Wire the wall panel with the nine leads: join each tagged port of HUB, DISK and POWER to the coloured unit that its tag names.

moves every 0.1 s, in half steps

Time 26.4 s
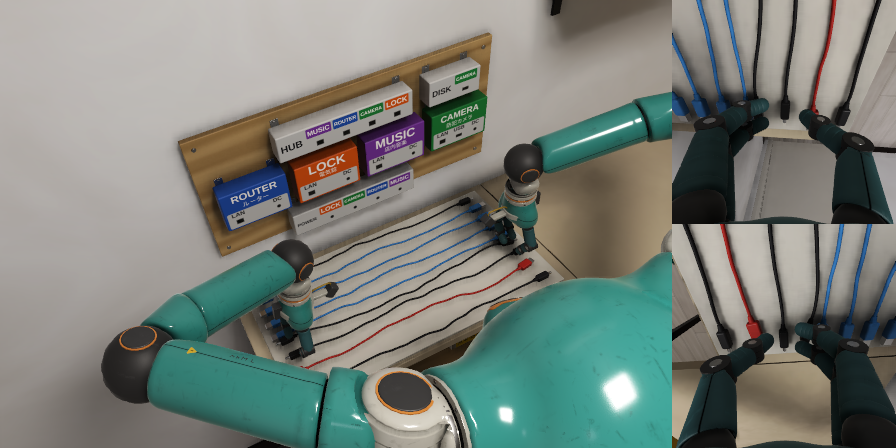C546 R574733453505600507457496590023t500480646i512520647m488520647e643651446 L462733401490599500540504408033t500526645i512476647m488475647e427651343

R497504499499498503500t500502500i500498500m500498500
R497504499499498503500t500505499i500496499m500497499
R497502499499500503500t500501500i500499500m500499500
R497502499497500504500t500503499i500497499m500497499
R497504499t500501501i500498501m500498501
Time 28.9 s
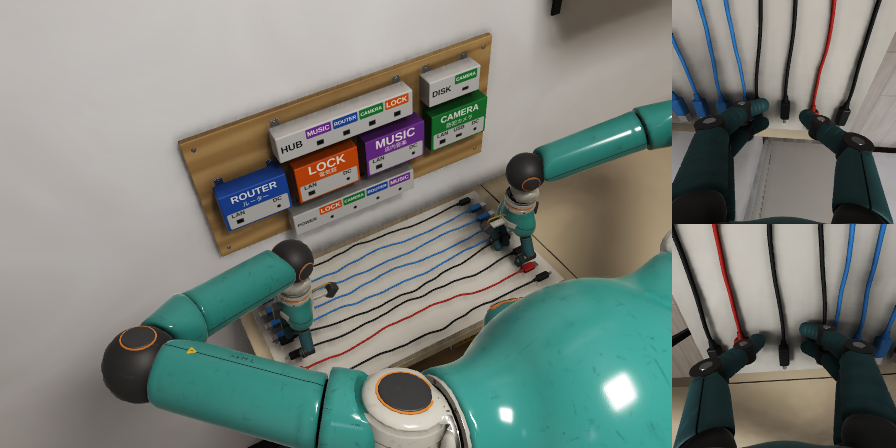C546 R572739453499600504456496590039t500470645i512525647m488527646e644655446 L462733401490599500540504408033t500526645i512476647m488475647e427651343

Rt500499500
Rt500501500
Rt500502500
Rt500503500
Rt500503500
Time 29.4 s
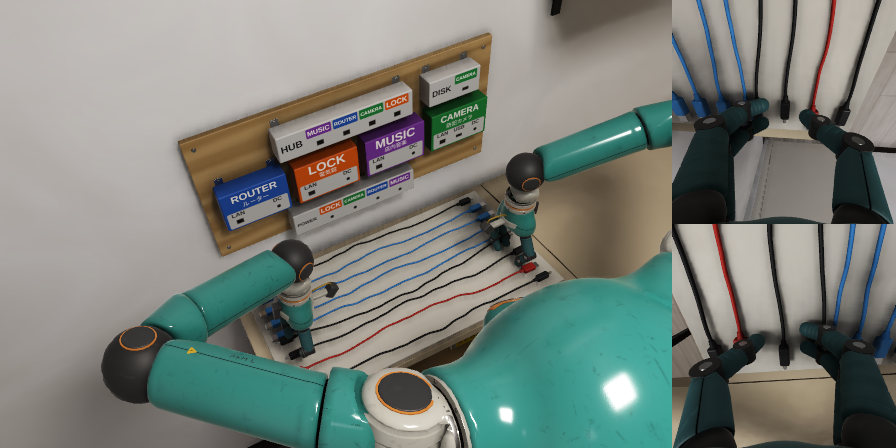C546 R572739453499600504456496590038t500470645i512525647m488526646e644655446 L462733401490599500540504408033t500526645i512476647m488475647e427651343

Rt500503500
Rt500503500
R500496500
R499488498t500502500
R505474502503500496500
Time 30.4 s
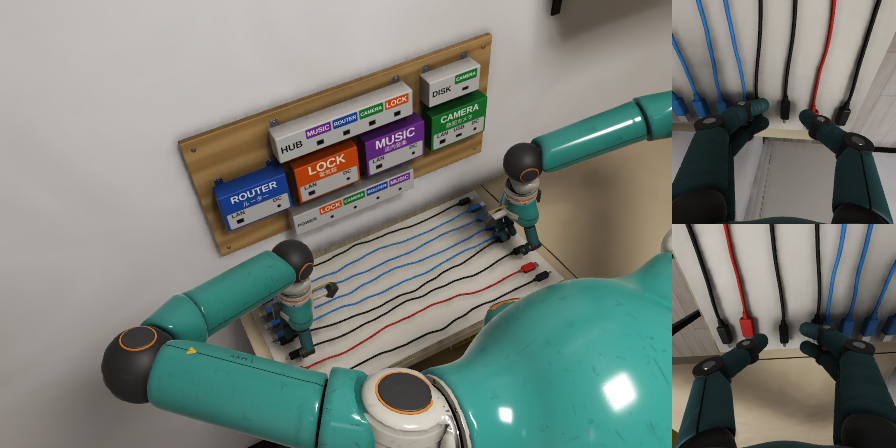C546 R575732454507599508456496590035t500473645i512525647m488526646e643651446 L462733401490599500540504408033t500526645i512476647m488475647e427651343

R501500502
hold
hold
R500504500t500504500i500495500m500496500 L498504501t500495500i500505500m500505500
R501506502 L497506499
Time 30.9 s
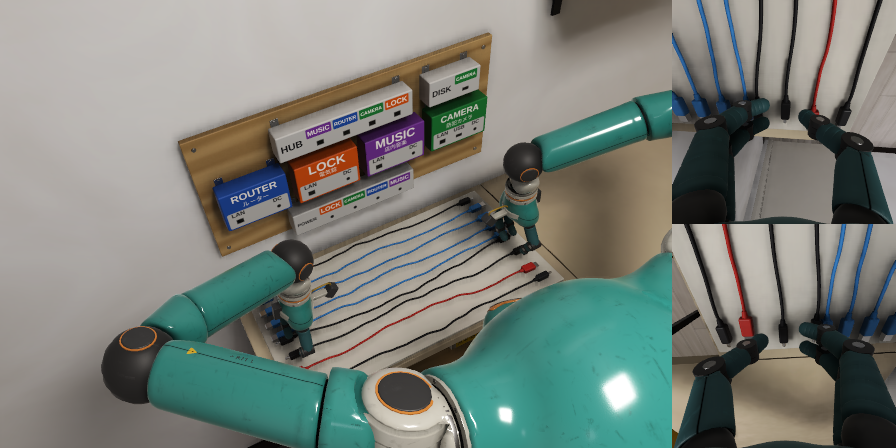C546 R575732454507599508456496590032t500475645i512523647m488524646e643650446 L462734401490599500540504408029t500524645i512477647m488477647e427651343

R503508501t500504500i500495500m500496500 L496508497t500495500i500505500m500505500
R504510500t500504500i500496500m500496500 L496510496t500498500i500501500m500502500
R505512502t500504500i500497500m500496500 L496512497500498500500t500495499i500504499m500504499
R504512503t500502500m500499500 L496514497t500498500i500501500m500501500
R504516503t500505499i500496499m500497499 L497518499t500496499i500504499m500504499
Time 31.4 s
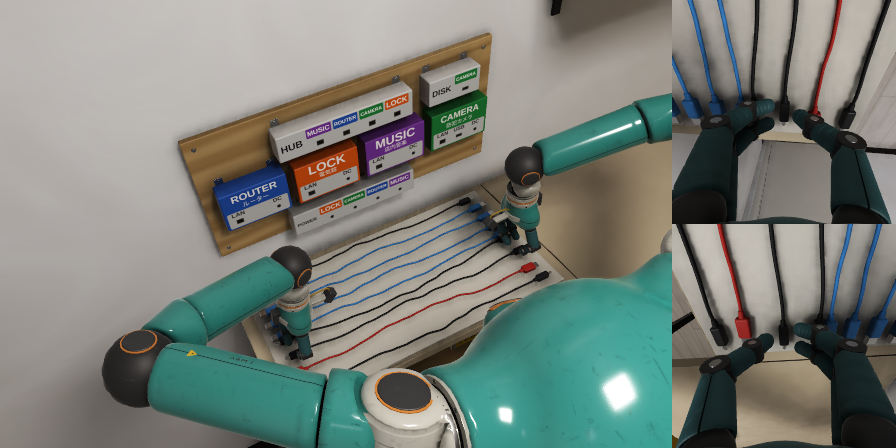C546 R576735454507599508456496590022t500480645i512518647m488519646e643652446 L461737400490599500541504409019t500518645i512482646m488482646e427652342

R504520503t500501500i500499500m500499500 L497520499t500501500i500501500m500501500
R501520502t500504499i500497499m500497500 L497518499
R501514502t500500501i500499500m500501500 L498512501m500499501
R501508502t500499501i500501501m500500501 L498506501
Ri500502501 Li500499500
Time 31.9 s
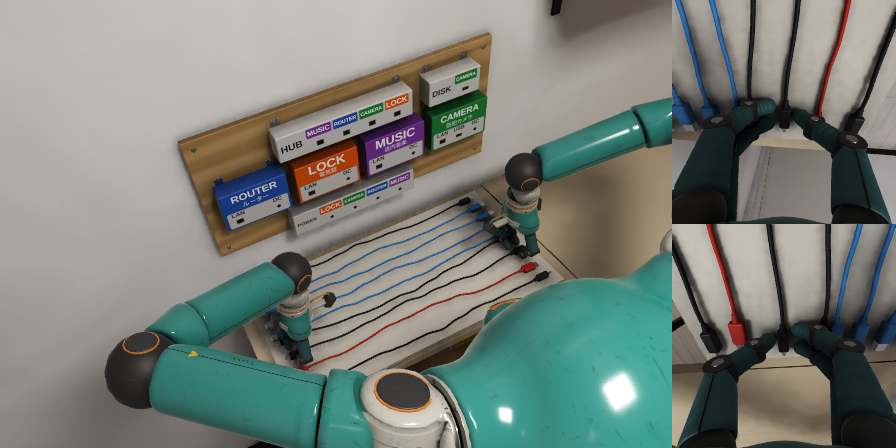C546 R577739455507599508456496590018t500482646i512517647m488518646e643654446 L460740400490599500540504409019t500519645i512483646m488482647e427654343

Rt500499500
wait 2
R500502500t500503500i500497500m500497500 L500502500t500499500i500502500m500504499
R500504500t500505500i500494500m500494500 L500506500t500496500i500504500m500506499
R499506498 L500508500m500506500
R501508497t500505500i500494500m500494500 L500508500i500504500m500505500
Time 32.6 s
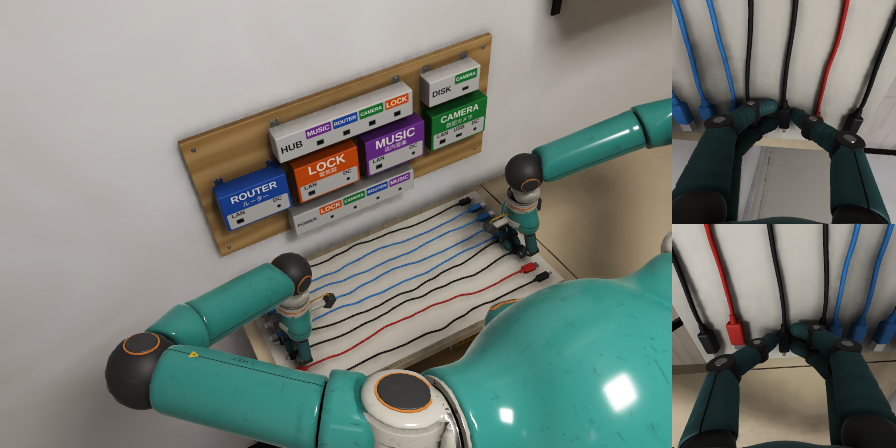C546 R577739455507599508456495590012t500485646i512515647m488514647e643654447 L460740400490599500540504409013t500516645i512485646m488487647e427654343

Rt500505500i500494499m500494499 L500508500t500497501i500504500m500505500
Rt500501500i500493500m500499500 Lt500497501i500504500m500505500
Ri500493499 Lt500502501i500505500m500501500
R500508500t500506498i500495498m500494498 Lt500500499i500501500m500502499
R499500498499494498500t500517492i500489495m500486494 L500504500500504500500t500491496i500507497m500509496
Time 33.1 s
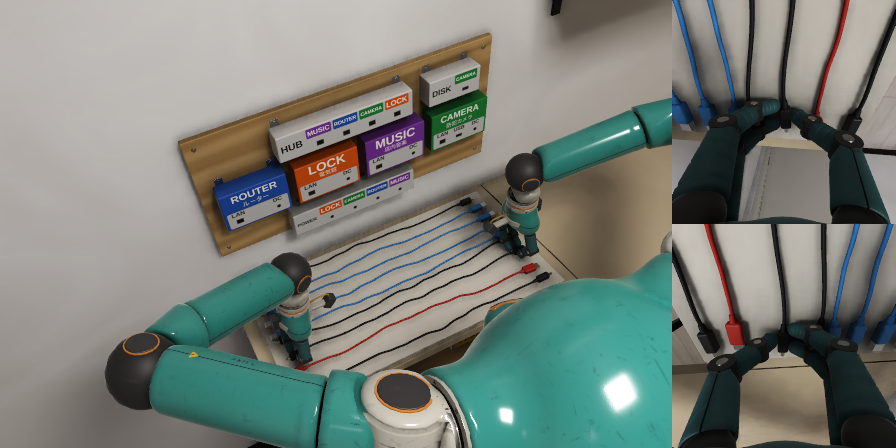C546 R577739455506599508456496590010t500485646i512512647m488512647e643654446 L460740400490599500540504409010t500516645i512487647m488489647e427654343

R499488498499488498500t500526486i500482491m500480490 L505494502500508500500t500480491i500513494m500516493
R496470502500478500500t500527485i500481491m500479490 L516482510500518500500t500474487i500519491m500520490e504486512
R495456503500470500500t500520490i500484493m500484493 L529470519501528502500
R493454504499466498500t500518492i500486494m500485494 L546470529499534503500t500482491i500514494m500516493
R495454507499462498500 L554472538498536501500t500484493i500513495m500514494
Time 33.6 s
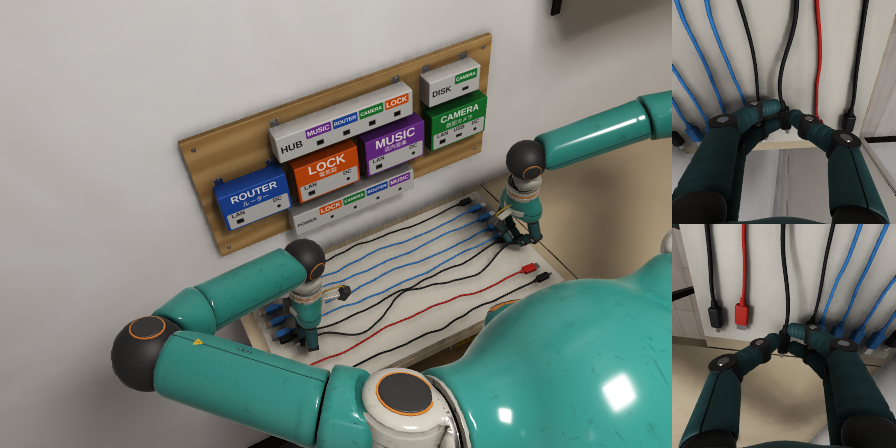C546 R576731455506599509438496578006t500488645i512511647m488511647e644650446 L466735404489599502522504403006t500512644i512488646m488490646e428652348

R493456508499462498500e502470495 L556476541498538501500
R493454508499462498500 L556476541498538501500
R493454508499462498500 L557476543498538501500
R495458507499462498500 L555478544500538500500
R493456508499462498500 L554476545500538500500
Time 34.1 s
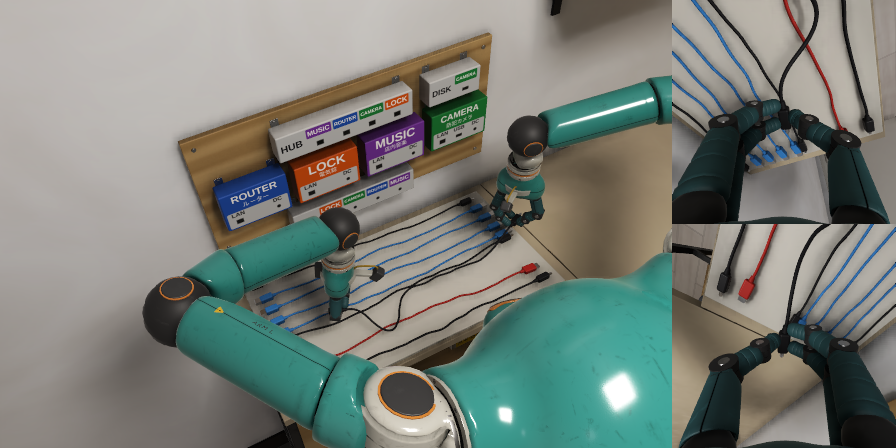C546 R574718457503599511412498548006t500488645i512511647m488511647e645644444 L483728417490599505483503402006t500513645i512488646m488490647e435651363

R493456508499462498500 L552476546498538501500
R494456510499462498500 L554476547498538501500e537488553
R494456510499462498500 L553476548500538500500e541486551
R494456510499462498500 L551476548500538500500
R492456511499462498500 L550476547498538501500
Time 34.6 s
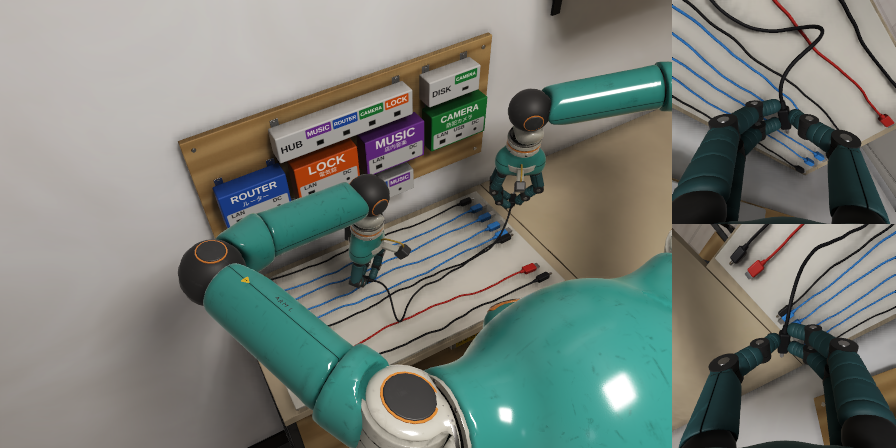C546 R572706460501599511401499514006t500488645i512511647m488511647e646639443 L497721430491599507449501414006t500513645i512488646m488490647e445649376

R492456511499462498500 L549476549498538501500
R492456511499462498500 L549476549500538500500
R492458511499462498500 L549476549500538500500
R490456512499462498500 L547478550498538501500
R492456511499462498500 L546478553500540500500
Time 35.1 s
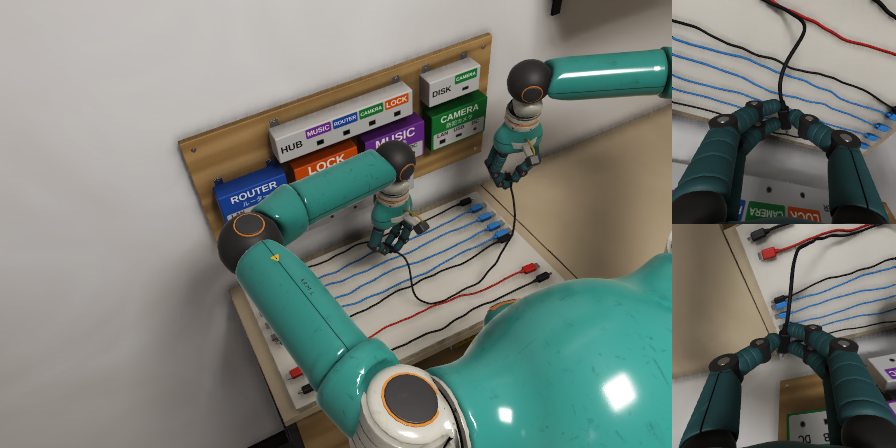C546 R569693463498599510403500478006t500488645i512511647m488511647e645636443 L511715443493599508422500438006t500513645i512488646m488490647e458648387

R493458513499462498500e492480497 L547476555500540500500
R491456513499462498500e492482497 L545476554500538500500
R490456516500464500500 L545476554501536502500
R487464522500472500500 L542480557501532502500
R485474528502482499500 L534482559500526500500
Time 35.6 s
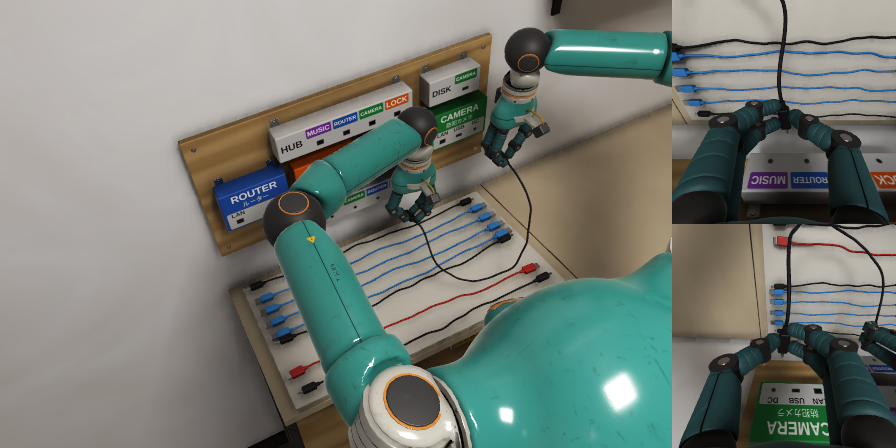C546 R566682468496599509414501449006t500488645i512511647m488511647e642633443 L523709458496599509406499466006t500513645i512488646m488490647e473647396

R487484524 L516486550500516500500
R492494515500498500500 L500494536
R496500506 L495500518
L498500505
hold
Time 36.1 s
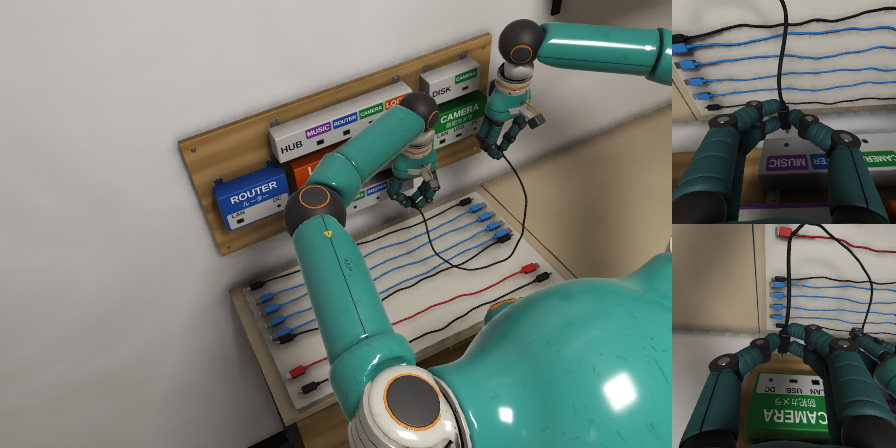C546 R565681470496599509415501447006t500488645i512511647m488511647e639633444 L524708465496599509404499471006t500513645i512488646m488490647e481648399

hold
hold
hold
hold
L497500499
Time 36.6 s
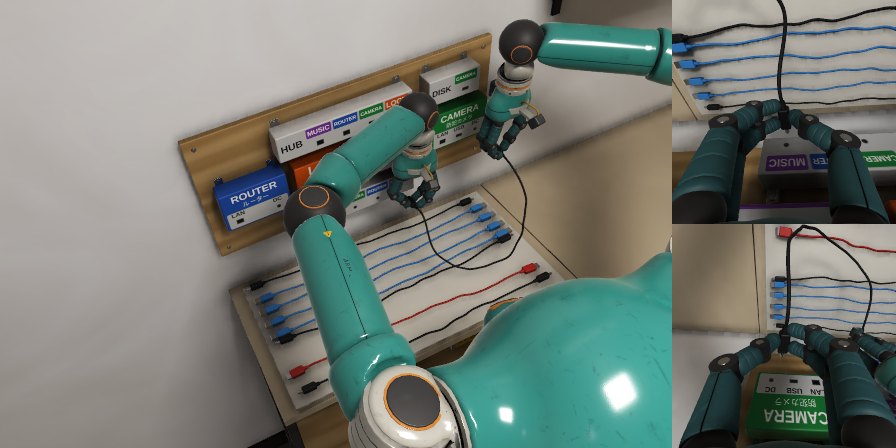C546 R565681470496599509415501447006t500488645i512511647m488511647e639633444 L524708465496599509404499471006t500513645i512488646m488490647e481648399

hold
hold
hold
hold
hold
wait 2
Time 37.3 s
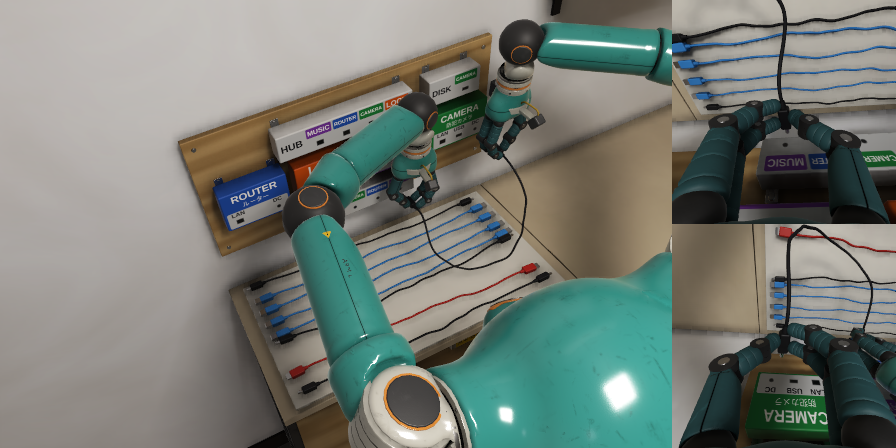C546 R565681470496599509415501447006t500488645i512511647m488511647e639633444 L523708465496599509404499471006t500513645i512488646m488490647e480648399

L498502510498506501500
L495502518497510504500
L494502523499512503500
L494502523499510503500
L493502517499506503500
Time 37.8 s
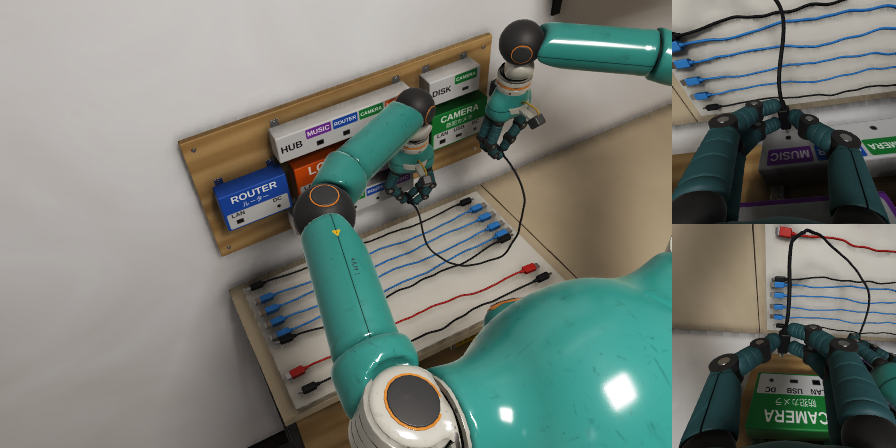C546 R565681470496599509415501447006t500488645i512511647m488511647e639633444 L522708468495600509403497478006t500513645i512488646m488490647e485649400

L495500512
L492498511502500499500
L494498510
L491500509503498501500t500482492i500514494m500516493
L490500512t500480490i500516493m500518492
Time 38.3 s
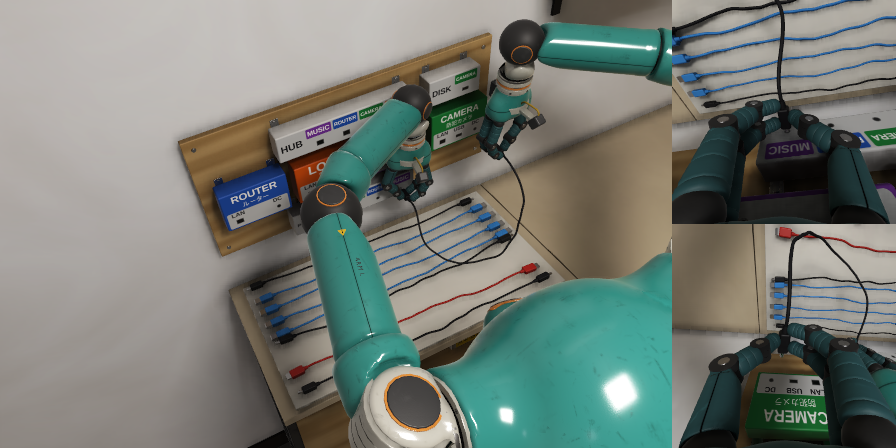C546 R565681470496599509415501447006t500488645i512511647m488511647e639633444 L521708471495599509402497479006t500512645i512488646m488490647e487650401

Lt500478488i500518491m500520490
Lt500477487i500520491m500521490
hold
hold
L490500512
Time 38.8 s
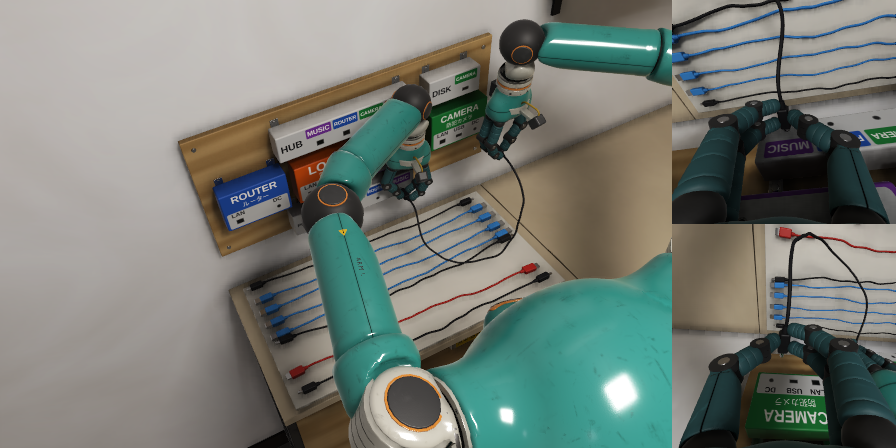C546 R565681470496599509415501447006t500488645i512511647m488511647e639633444 L521708471494599509402496479006t500512644i512488646m488490647e487650401

L487498515503500501500
L482498518504498503500
L481498516505496502500
L481500516
L485500514503498501500
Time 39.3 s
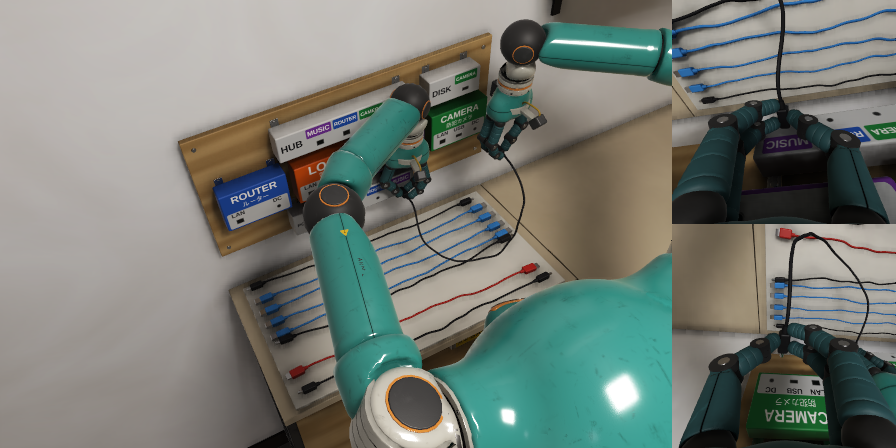C546 R565681470496599509415501447006t500488645i512511647m488511647e639633444 L520708473494599510402497479006t500511644i512488646m488489647e487650401

L493502508500500500500e503492501
L500502500498500501500
L504502498498502501500
L505504497
hold
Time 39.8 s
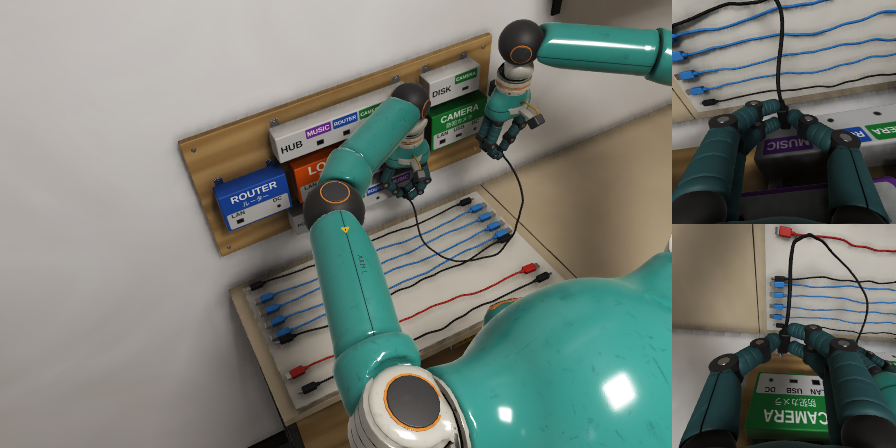C546 R565681470496599509415501447006t500488645i512511647m488511647e639633444 L520708472494599509402496480005t500512644i512488646m488490647e488649401

L504502498
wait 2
L502502499i500519491
L500500500t500481491i500516493m500517492
L499500498t500492497i500506497m500506496
L501498497t500504501i500497500m500496499
L504486489t500506501i500495500m500493499
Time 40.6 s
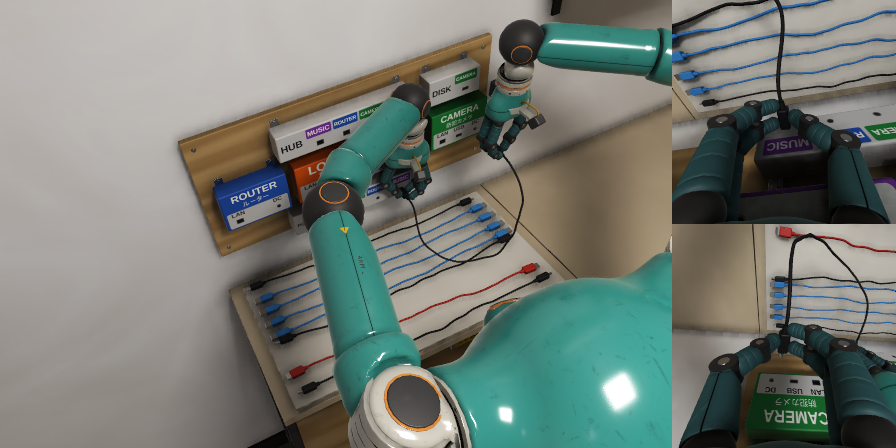C546 R565681470496599509415501447006t500488645i512511647m488511647e639633444 L520708472494599509402496480008t500513644i512487646m488488647e488649401

L509474478t500507501i500495500m500493500
L514472455500496500500
L511478437500492500500t500502500i500499500m500498500
L494490434500482500500
L474504439499470498500t500499500m500501500
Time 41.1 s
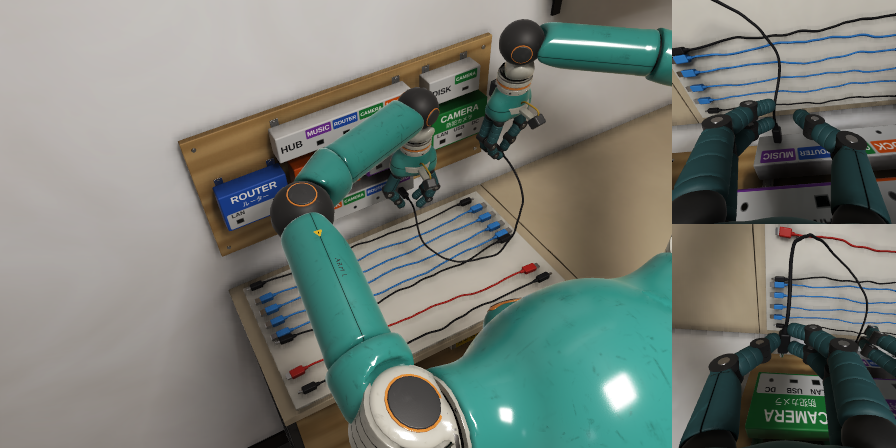C546 R565681470496599509415501447006t500488645i512511647m488511647e639633444 L521703458493599509404496471019t500519645i512483646m488482646e477644397

L464514446501464497500e443494475
L461516453501462497500e446492473
L460514455500462500500
R497500499 L460514455500462500500
R478502491 L458514456502462499500
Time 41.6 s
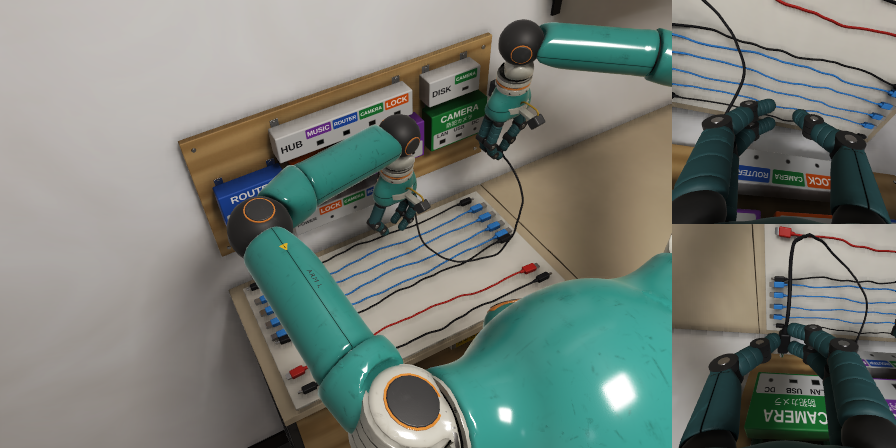C546 R564681470496599509415501447006t500488645i512511647m488511647e639633444 L510706445492599508421498439018t500518645i512483646m488483646e462643390

R453508481 L457516459501462497500
R424510473e436492516 L457516459501462497500
R406512469 L457516459500460500500
R398514470 L455516460500460500500
R399516481 L454518461502462499500
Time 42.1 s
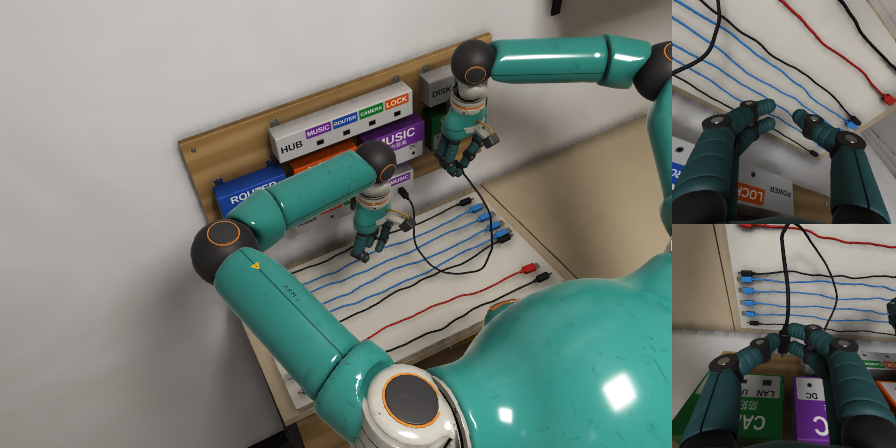C546 R545684463496600509415501447006t500488645i512511647m488511647e621633448 L500710435490599506445500417018t500518645i512483646m488483646e451644381

R412512503 L454514462502462499500
R431510523 L455514464502464499500
R461506529 L466512472500472500500
R484502521 L478508482500480500500
R497500513t500518491 L489504492
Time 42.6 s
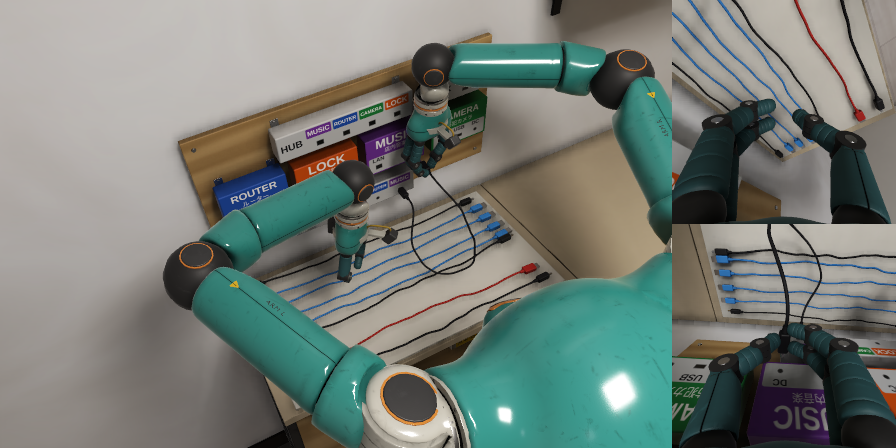C546 R529686467496600509415501447006t500488645i512511647m488511647e606635449 L489714427489599505471501404018t500518645i512483646m488483646e442645372

hold
L500500500
hold
R500500500
hold
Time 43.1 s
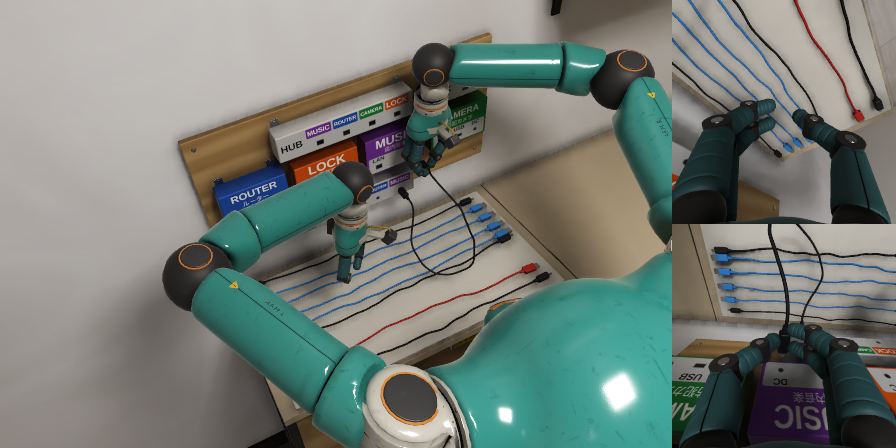C546 R529686468496599509415501447006t500488645i512511647m488511647e605635449 L489714427489599504472501404018t500518645i512483646m488483646e442645372

R497498508500496500500
R493496517500492500500
R492498520500492500500
R492498520500494500500e487496497
R495498516
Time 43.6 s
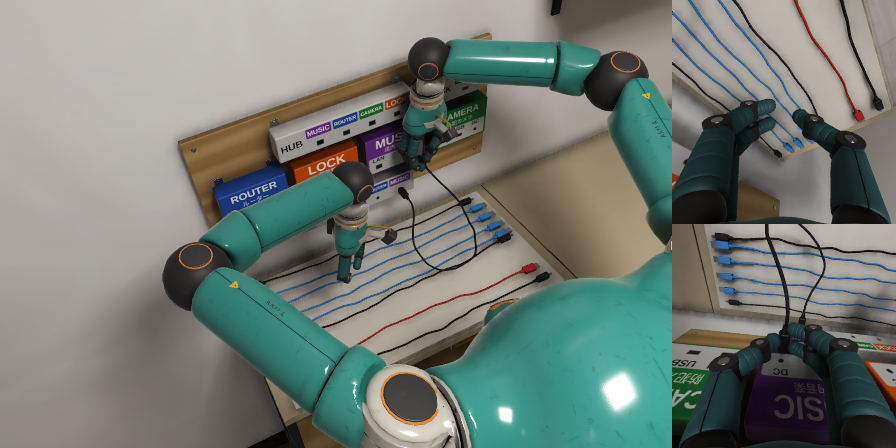C546 R527686472495600509418501443006t500488645i512511647m488511647e603636449 L489714427489599505471501404018t500518645i512483646m488483646e442645372

R496496513
R496500511502500499500
R496500513503500501500
R495500516t500519490i500485493m500484492
R494500519501502502500t500522488i500483492m500482491
